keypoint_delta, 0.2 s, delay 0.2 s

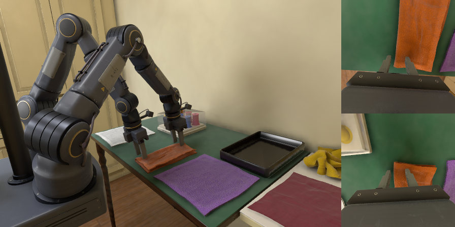R 10 386 902, 11 99 9, 61 0 -79, 40. L -147 382 791, 12 99 10, 61 0 -79, 39. Base. Camera 412, -2 27 96, 100 7 0

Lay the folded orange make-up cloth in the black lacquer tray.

R500507500 L500508500 B500500500
